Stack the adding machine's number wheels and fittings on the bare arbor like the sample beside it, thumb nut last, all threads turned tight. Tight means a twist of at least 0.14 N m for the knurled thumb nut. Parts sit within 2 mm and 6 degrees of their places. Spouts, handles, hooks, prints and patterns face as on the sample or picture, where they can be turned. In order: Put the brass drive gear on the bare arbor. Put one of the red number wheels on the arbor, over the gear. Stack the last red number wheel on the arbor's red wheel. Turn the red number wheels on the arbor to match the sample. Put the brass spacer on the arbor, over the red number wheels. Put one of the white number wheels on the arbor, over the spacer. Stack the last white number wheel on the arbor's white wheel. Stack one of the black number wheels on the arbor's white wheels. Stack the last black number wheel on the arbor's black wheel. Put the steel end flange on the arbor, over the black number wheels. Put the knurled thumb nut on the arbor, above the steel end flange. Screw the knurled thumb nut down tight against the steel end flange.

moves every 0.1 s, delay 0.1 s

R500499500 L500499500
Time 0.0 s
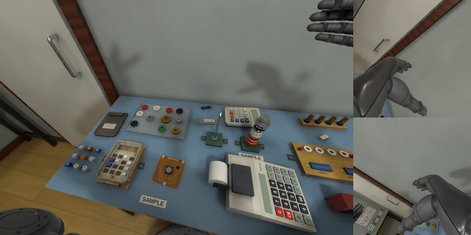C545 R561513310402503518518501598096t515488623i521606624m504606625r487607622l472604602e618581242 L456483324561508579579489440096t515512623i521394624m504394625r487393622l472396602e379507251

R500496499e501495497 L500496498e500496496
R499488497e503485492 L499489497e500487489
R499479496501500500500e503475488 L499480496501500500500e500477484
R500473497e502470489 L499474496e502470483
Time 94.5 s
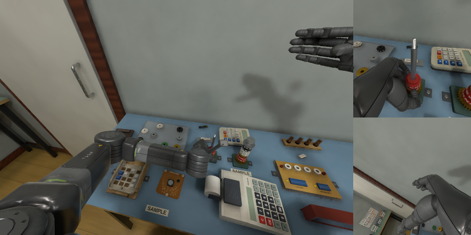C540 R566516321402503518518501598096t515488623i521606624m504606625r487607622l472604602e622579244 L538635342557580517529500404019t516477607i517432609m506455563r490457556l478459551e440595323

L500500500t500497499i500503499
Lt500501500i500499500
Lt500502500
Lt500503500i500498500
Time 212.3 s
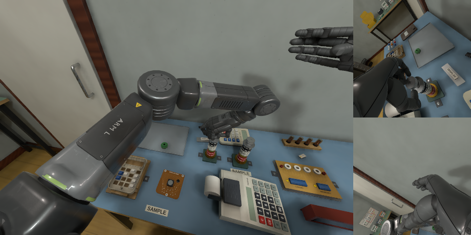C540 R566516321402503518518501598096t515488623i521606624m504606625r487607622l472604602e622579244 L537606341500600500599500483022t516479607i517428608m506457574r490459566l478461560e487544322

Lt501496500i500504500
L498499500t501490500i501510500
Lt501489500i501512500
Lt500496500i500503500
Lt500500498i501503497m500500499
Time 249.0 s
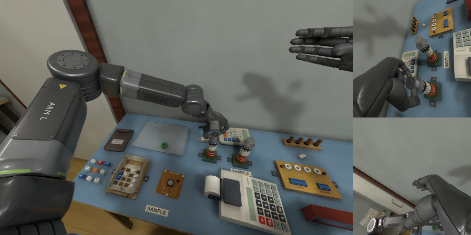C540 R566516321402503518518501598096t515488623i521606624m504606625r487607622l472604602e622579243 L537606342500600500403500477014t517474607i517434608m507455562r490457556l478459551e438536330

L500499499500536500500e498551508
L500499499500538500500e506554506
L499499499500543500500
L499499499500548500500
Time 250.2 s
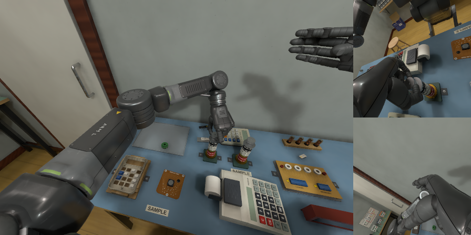C540 R566516321402503518518501598096t515488623i521606624m504606625r487607622l472604602e623579243 L537607341500600499481501598009t525470606i518436608m507455562r490457556l478459551e470559330

Lt494488496i503515493
L502498501501497500500t498496498i501506498e500495500
L502498501501493500500t500501500i500500499
Lt500501499i500499499
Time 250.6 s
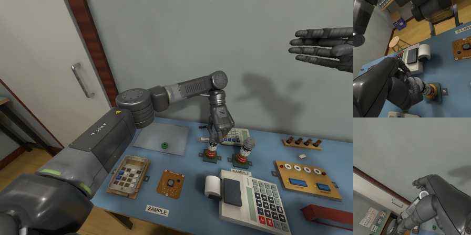C540 R566517321402503518518501598096t515488623i521606624m504606625r487607622l472604602e623579243 L537607341500600499477501597011t526471606i518435608m507455562r490457556l478459551e469559331

L502498501501497501500t499501499i500499499
L501498500501493501500t499502500i500499500
L500498500501486501500t497506500i499495500m500501502r500501501l500501501
L499498500501473501500t495508501i499493500m500501506r500501502l501502503
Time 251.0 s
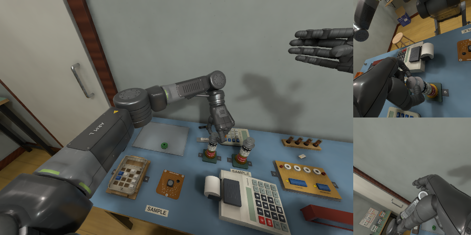C540 R566517321402503518518501598096t515488623i521606624m504606625r487607622l472604602e622579243 L538607341500600499466501594016t525475606i517432608m507455563r490457556l478459551e465559331

L498499501501460500500t492508501r500502506l501502505e458498507
L497499501501454500500t494502500i500498500m500500506r500501504
L497498500501453500500t496499499m500500506r500501506
L498498500501453499500t498498499r500501505l500500502e461487500
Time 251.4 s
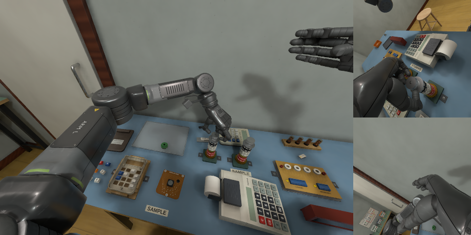C540 R566516321402503518518501598096t515488623i521606624m504606625r487607622l472604602e622579243 L538606342499600500418499557024t518480607i517427608m507456571r490459562l479461556e447557333

L499499500500454499500m500500503r500501503
L499498500500458499500r500500502l500500502e479474497
L499498499500462499500t500499500e488468496
L498498499500463499500l501500502
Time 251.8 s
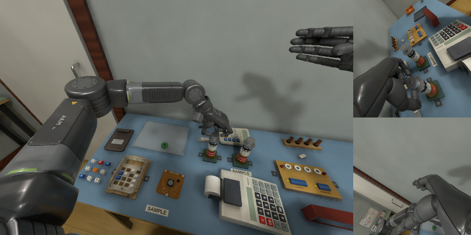C540 R566516321402503518518501598096t515488623i521606624m504606625r487607622l472604602e622579243 L538606342499600500400499499023t517479606i517427608m507456574r490460566l478461558e437547332

L498499499499464500500e501479497
L499499499499466500500l500500501e503498500
L499499499500475500500
L499499500
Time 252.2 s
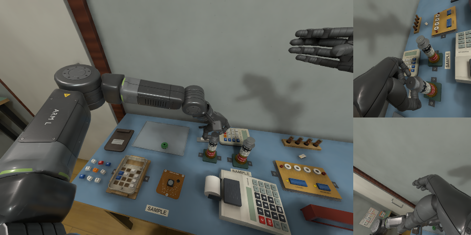C540 R566516321402503518518501598096t515488623i521606624m504606625r487607622l472604602e622579243 L537606342500600499411499454022t517479606i517427608m507456574r490460566l479461560e437543332

L499498500500497500500
hold
hold
hold
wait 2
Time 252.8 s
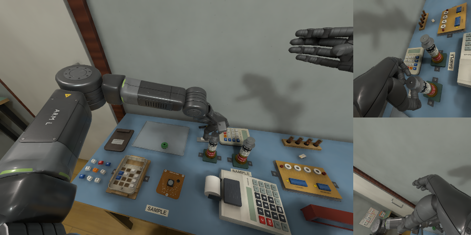C540 R566516321402503518518501598096t515488623i521606624m504606625r487607622l472604602e622579243 L537606342500600499412499452022t517479606i517427608m507456574r490460566l478461560e438542332

hold
L500499499
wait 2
Lt500499500i500501500
Lt501493500i501507500
L498499500t501488500i501512500
Li501511500
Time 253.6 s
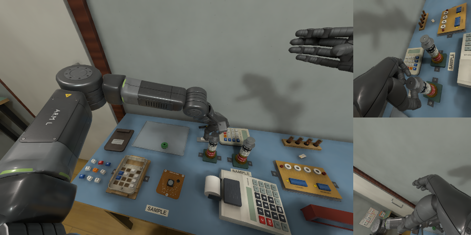C540 R566516321402503518518501598096t515488623i521606624m504606625r487607622l472604602e622579243 L537606342500600499412499452015t517474607i517433608m507456574r490460566l478461560e438542332

Lt499502499i500501499
Lt500495496i502509494m500500498r500500498l501500498
Lt501487493i503516490m500500497r500500497
Lt502482493i504518490m500500497r500500497l501500497
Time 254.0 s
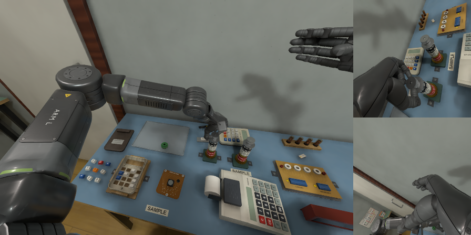C540 R566516321402503518518501598096t515488623i521606624m504606625r487607622l472604602e622579243 L537606342500600499412499452014t517475606i517434607m507456573r490460565l479461559e438543332

Lt501482493m500500497r500500497
Lt501480491i503520489m500500497r500500497l501500497
Lm500500497r500500497
Lm500500497r500500497l500500498
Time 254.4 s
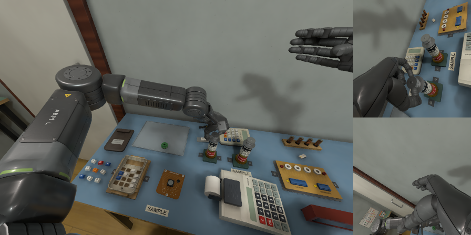C540 R566516321402503518518501598096t515488623i521606624m504606625r487607622l472604602e622579243 L537606342500600499412499452014t517474607i519434608m507456569r490460561l479461555e438542332

Lm500500497r500500497l500500498
hold
Lm500500497r500499498l500499498
hold
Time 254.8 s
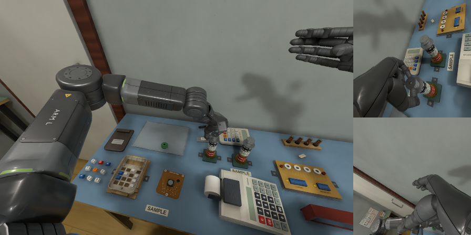C540 R566516321402503518518501598096t515488623i521606624m504606625r487607622l472604602e622579243 L537606342500600499412499453014t516474607i517434608m507456565r491460558l479461553e438543332

hold
L498499501500507500500t504480491m500499499r499499499l500499499
L499499501500515500500
L499499501500518499500
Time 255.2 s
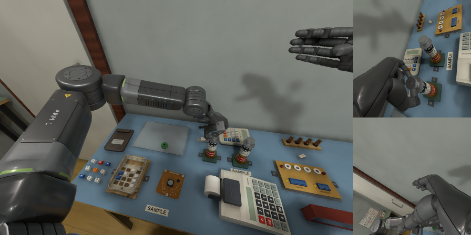C540 R566516321402503518518501598096t515488623i521606624m504606625r487607622l472604602e622579243 L537606342499600499408499462014t518474607i517434608m507455563r490459557l478459551e437543332

L499499500501517499500r500498499l500499500
L499499499501517499500
L500499498500516499500
L500499498500510500500
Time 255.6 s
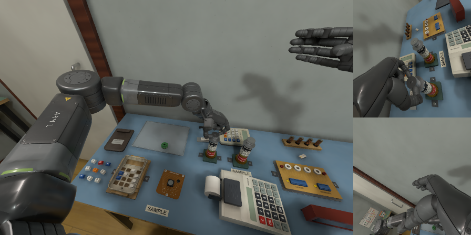C540 R566516321402503518518501598096t515488623i521606624m504606625r487607622l472604602e622579243 L537606342500600500401500485013t523473607i517434608m507455563r490457556l478458551e436547332

L500499498500504500500t495481491i504521488
hold
hold
Lt497485494i501516492
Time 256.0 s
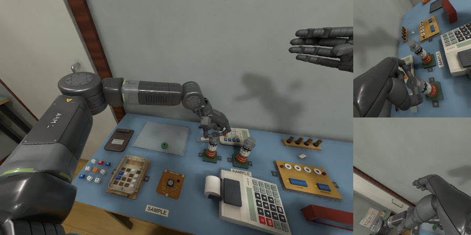C540 R566516321402503518518501598096t515488623i521606624m504606625r487607622l472604602e622579243 L537606342500600500401500488014t523473607i520434609m507455563r490457556l478458551e436547332

Lt499495498i500506498
Lt501500500i500499500
Lt501501500
Lt500502500i500498500
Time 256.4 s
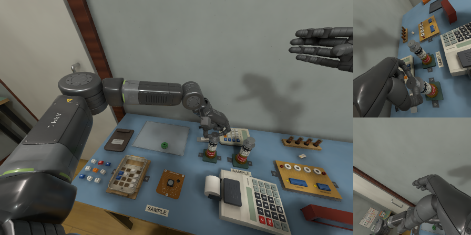C540 R566516321402503518518501598096t515488623i521606624m504606625r487607622l472604602e622579243 L537606342500600500401500488015t523474607i519433609m507455563r490457556l478458551e436547332

Lt499503500i500497500
Lt498506501i499493499m500501502r500501501l500501501
Lt495510501i498490499m500501505r500501502l500500503
Lt495506499m500502507r500502506l500501503
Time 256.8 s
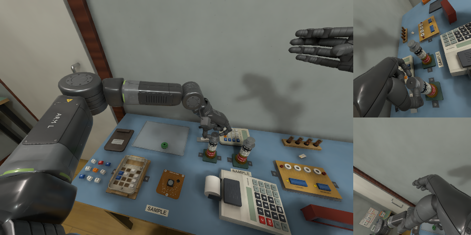C540 R566516321402503518518501598096t515488623i521606624m504606625r487607622l472604602e622579243 L537606342500600500401500488025t520481608i518426608m507456565r490458557l478459552e436547332

Lt496503499m500501507r500501504l501503504
Li499499500m500500506r500503504l501502505
Lr500502503l500500503
Lt499500500r500501503l500499503
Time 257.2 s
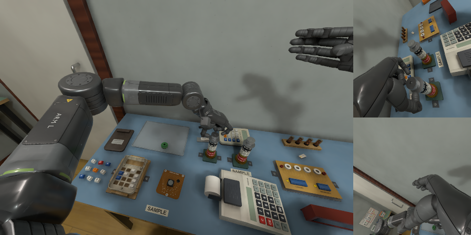C540 R566516321402503518518501598096t515488623i521606624m504606625r487607622l472604602e622579243 L537606342500600500401500488030t516484607i516422608m507457574r490461564l478461558e436547332

hold
L499497499
L498489500r500499501
L497481502499500500500t499504504i499497504r500499501l501501500
L489483514496499500500t499508511i499491513r500499501
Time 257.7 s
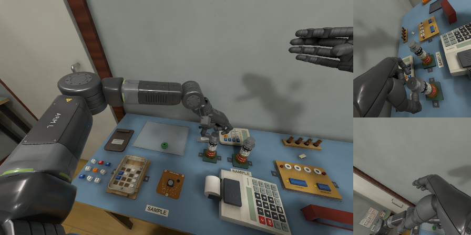C540 R566516321402503518518501598096t515488623i521606624m504606625r487607622l472604602e622579243 L537603342500600500401500488030t516484607i516422608m507457574r490460565l478460559e436546332

L481491526493497499500t500511515i500490516
L474501534490495498500t499514512i500486511
L473509537489495498500t500516506i500488504e489517499
L475518535489495498500t502515500i500488499e495518500
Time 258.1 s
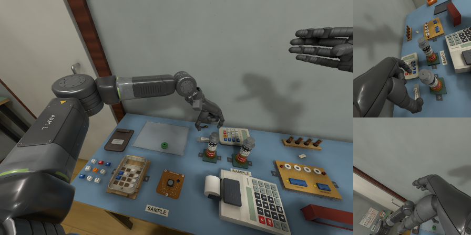C540 R566516321402503518518501598096t515488623i521606624m504606625r487607622l472604602e622579243 L529601353502599488401500483054t515500624i515405625m507457574r490460566l479461559e431551331

L477524532489495497500t500509498i500492498
L479527528490495497500
L481528525491496498500
L485523519492497499500t500501500
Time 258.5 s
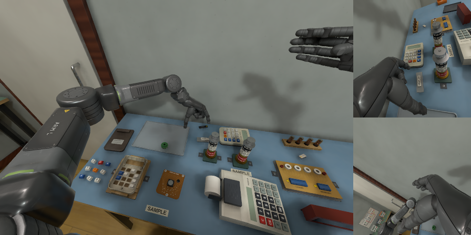C540 R566516321402503518518501598096t515488623i521606624m504606625r487607622l472604602e623579243 L520613367507595471403500476071t515512623i515395623m507457574r490460566l479461559e431561331

L490516513495497499500
L495507506498498499500
L498502501
hold
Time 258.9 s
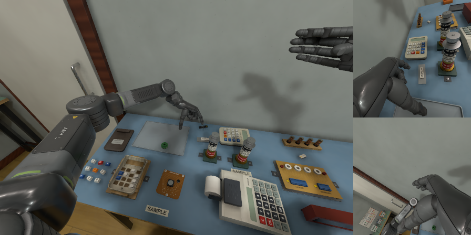C540 R566516321402503518518501598096t515488623i521606624m504606625r487607622l472604602e622579243 L517618371509594466404500474072t515512623i515395623m507457574r490460566l479461559e432564331

hold
hold
hold
hold
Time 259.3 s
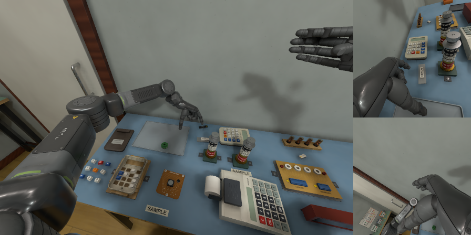C540 R566516321402503518518501598096t515488623i521606624m504606625r487607622l472604602e623579243 L517618371509594467404500473072t515512623i515395623m507457574r490460566l479461559e432564331

hold
hold
hold
hold
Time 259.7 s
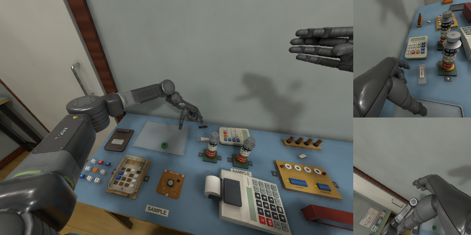C540 R566516321402503518518501598096t515488623i521606624m504606625r487607622l472604602e622579243 L517618371509594467404500473072t515512623i515395623m507457574r490460566l479461559e432564331

done
